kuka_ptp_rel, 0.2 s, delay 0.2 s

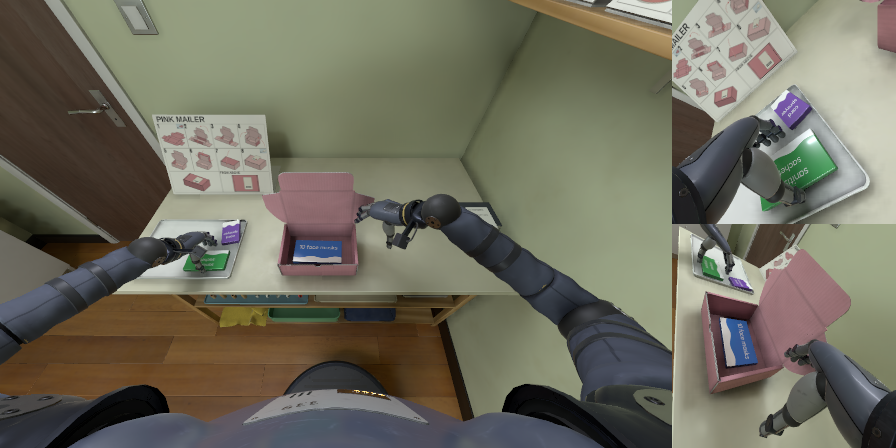R joints 34 43 -46 114 51 -58 6, 506 -109 925, 9 10 -99, 69 71 14, 96, tips 15 -12 123, 21 106 124, 4 106 125, -12 106 122, -28 105 102. L joints 16 69 -42 98 42 -37 38, 495 418 808, 0 0 -100, -100 0 0, 83, tips 15 2 124, 21 -95 125, 4 -96 125, -13 -96 121, -27 -95 107. Torso joints 744. Base. Head 0 52. Camera 126 0 1449, 62 0 -79, 0 -100 0

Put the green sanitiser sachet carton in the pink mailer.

R: PTP_REL {A1 0.03, A2 -0.03, A3 -0.01, A4 -0.06, A5 0.02, A6 0.00, A7 -0.02}
L: PTP_REL {A1 -0.04, A2 -0.06, A3 -0.02, A4 -0.05, A5 -0.09, A6 0.04, A7 0.03}
L: GRIP(82.2)
